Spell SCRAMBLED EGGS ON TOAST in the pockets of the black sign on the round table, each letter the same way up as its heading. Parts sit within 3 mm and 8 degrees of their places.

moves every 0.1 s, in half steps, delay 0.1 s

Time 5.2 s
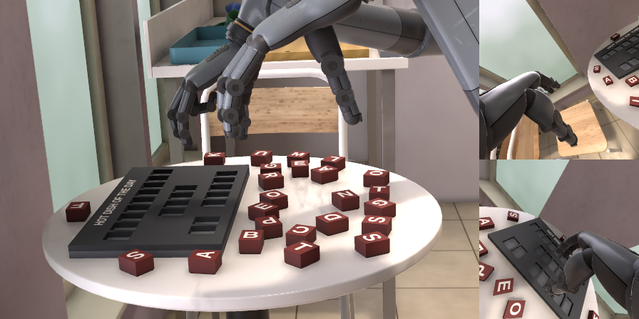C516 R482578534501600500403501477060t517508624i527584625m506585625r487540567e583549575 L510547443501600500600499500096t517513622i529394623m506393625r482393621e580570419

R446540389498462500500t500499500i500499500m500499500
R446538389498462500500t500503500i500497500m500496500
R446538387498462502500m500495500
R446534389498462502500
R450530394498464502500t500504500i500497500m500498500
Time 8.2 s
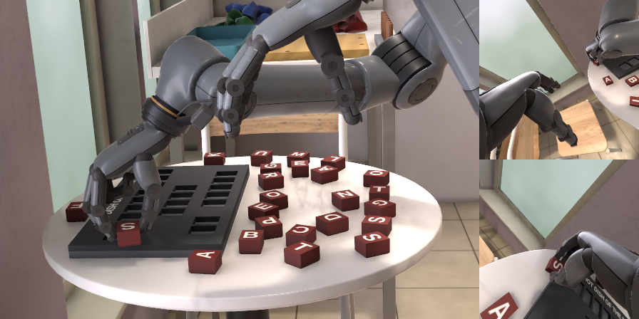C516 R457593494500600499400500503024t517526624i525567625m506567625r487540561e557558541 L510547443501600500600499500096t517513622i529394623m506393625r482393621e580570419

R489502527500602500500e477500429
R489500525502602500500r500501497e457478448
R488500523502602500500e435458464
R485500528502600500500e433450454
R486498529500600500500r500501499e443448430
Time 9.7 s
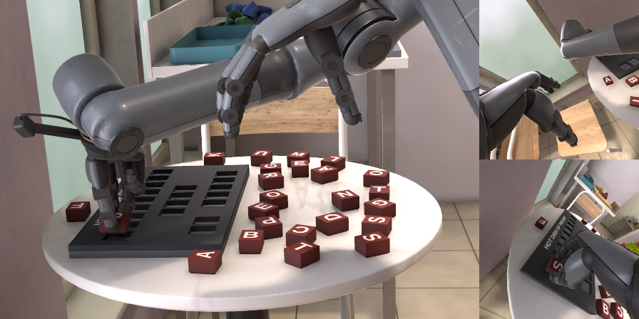C516 R451595507500600500510500599024t517526624i525567625m506567625r487542557e534536509 L510547443501600500600499500096t517513622i529394623m506393625r482393621e580570419

R502508500
R504518501500502500500
R504522501t502514496r500501500
R502518500
R502512498
hold
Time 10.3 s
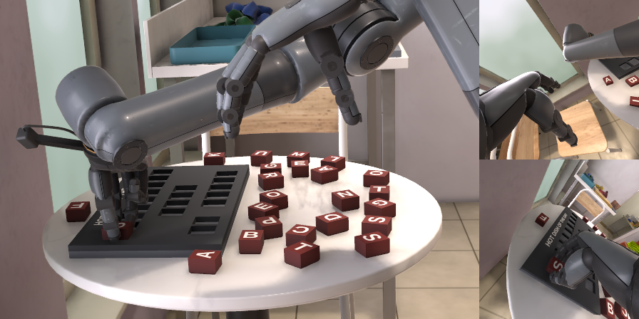C516 R451598507500600500511500599024t516526623i525567625m506567625r486543557e534536508 L510547443501600500600499500096t517513622i529394623m506393625r482393621e580570419

R500508500
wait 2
R500504500t501507499i500496499m500497499
R500502500t500499500i500499500m500499500
R500500500i500501500m500501500
Rt500499500i500502500m500502500
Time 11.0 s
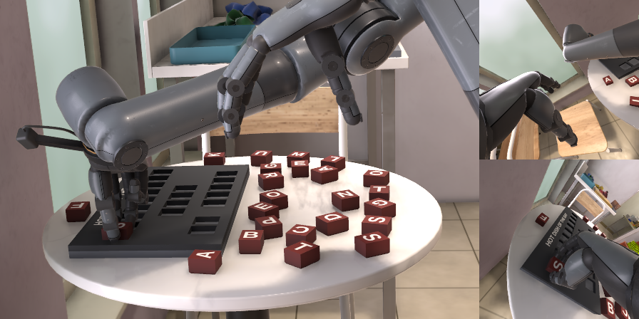C516 R451598507500600500511500599026t517525624i525568625m506568625r486543557e534536508 L510547443501600500600499500096t517513622i529394623m506393625r482393621e580570419

R500498500t500499500i500502500m500503500
Rt500497500i500503500m500503500
Rt500496500i500503500m500504500
Ri500503500r500499503
R502498500502498500500r500498506
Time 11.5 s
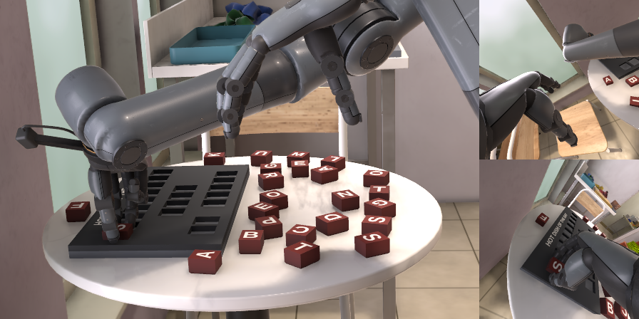C516 R451598507500600500511500599033t517522623i526571625m506572625r486543557e534536508 L510547443501600500600499500096t517513622i529394623m506393625r482393621e580570419

R504492499500494500500t500496500i500504500m500503500r500498507
R512484500500486500500r500499506
R527478501500468500500r500499504
R539476500500450500500e560578563
R553482499500434500500e575578575
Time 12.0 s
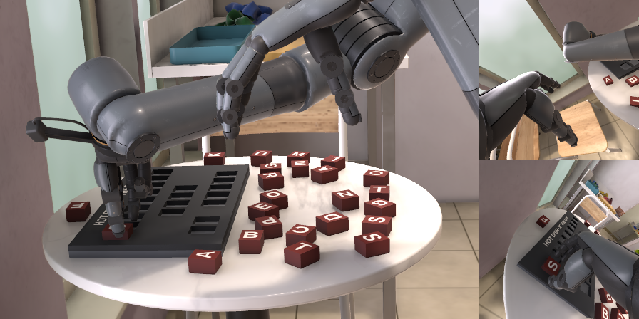C516 R454595506500600500498500600042t517518623i526576625m506576625r487541565e538544515 L510548443501600500600499500096t517513622i529394623m506393625r482393621e580570419

R563492497500422500500e584570589
R573500495500412498500e592562591
R574502495500406498500e596546599
R574500493500404500500e591522606
R576498492500404500500e586500609
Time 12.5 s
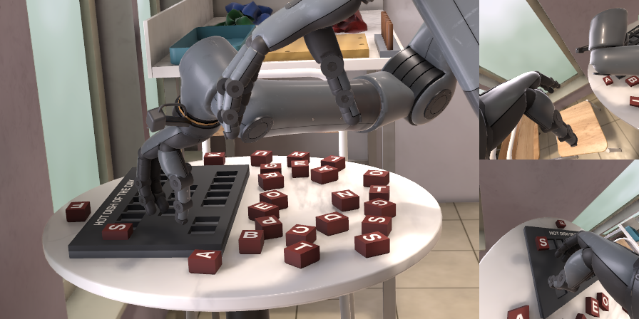C516 R471593506500600500430500571042t517517623i526576625m506576625r487540566e562562539 L510548443501600500600499500096t517513622i529394623m506393625r482393621e580570419

R576498492500404500500e579484608
R576500492500402500500e573466607
R574500493500402500500e560448602
R574500493500402500500
R574500493500402498500
